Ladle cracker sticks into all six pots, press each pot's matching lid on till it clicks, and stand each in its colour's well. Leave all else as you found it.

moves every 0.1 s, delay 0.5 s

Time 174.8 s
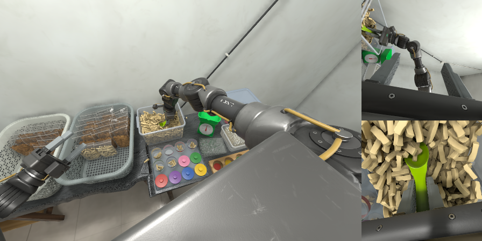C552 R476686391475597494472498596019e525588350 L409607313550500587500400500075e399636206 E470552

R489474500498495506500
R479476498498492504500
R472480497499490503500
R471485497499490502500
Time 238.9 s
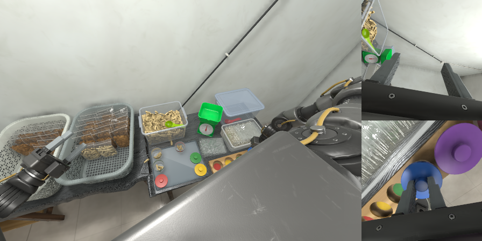C552 R613692339500600499597500474022e630565323 L409607313550500587500400500075e399636206 E470552

R500494500
R499488500
R494481498
R487478497
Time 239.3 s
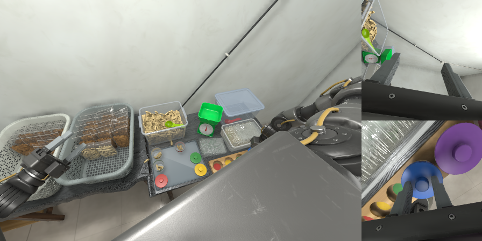C552 R613693339500600498597500474034e630565324 L409607313550500587500400500075e399636206 E470552

R473482494
R461491490
R452498488e487509517
R449501487e482515520
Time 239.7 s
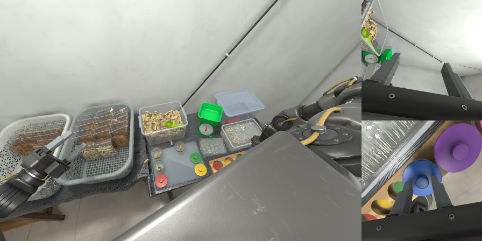C552 R612687338500600498597500474034e632562322 L409607313550500587500400500075e399636206 E470552

R446501488e478516524
R448502485e476520523
R446501487e471522525
R447501486e466523526
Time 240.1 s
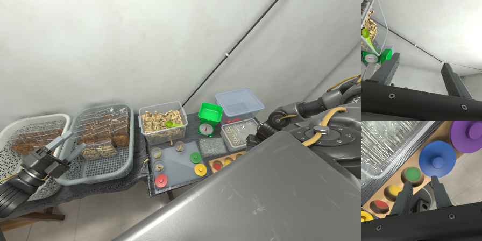C552 R598684335500600498597499474034e631562324 L409607313550500587500400500075e399636206 E470552

R446501487
R447502488
R449503494
R449504501
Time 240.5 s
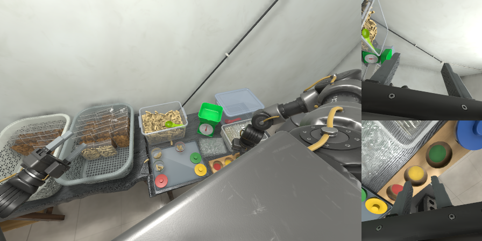C552 R574685329500600498597499474034e621570333 L409607313550500587500400500075e399636206 E470552

R449505511501500500500
R451506518e449511520
R453506521e451507517
R457505521
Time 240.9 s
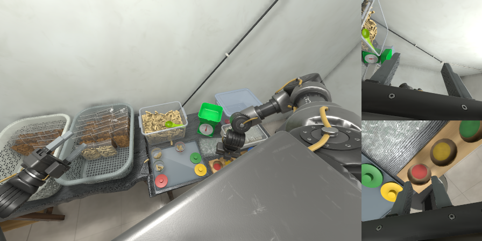C552 R553686325500600498597500474034e604580344 L409607313550500587500400500075e400636206 E470552

R467504516501500500500
R479503510
R490501504
hold
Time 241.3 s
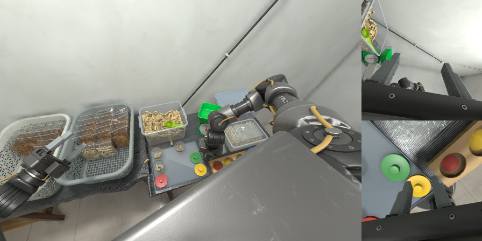C552 R535687331500600499597500474034e584584352 L409607313550500587500400500075e400636206 E470552

R500500500
hold
hold
R500507500
